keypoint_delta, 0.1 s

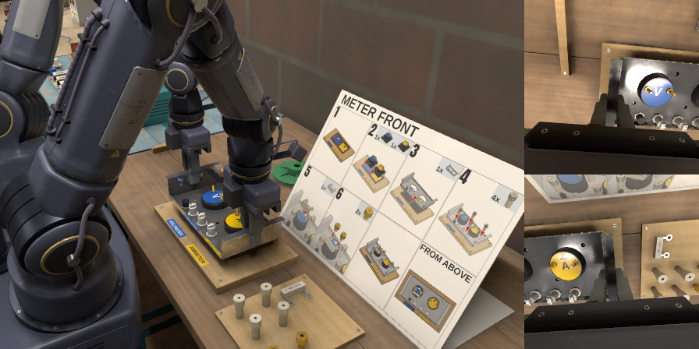R -20 514 701, 0 100 1, 52 1 -85, 14. L -151 514 914, 0 100 0, 53 0 -85, 14. Base. Camera 595, 0 49 87, 100 0 0

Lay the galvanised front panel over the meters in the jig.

R498511501508500487494499509 L502511499491499514505499491 B500500500
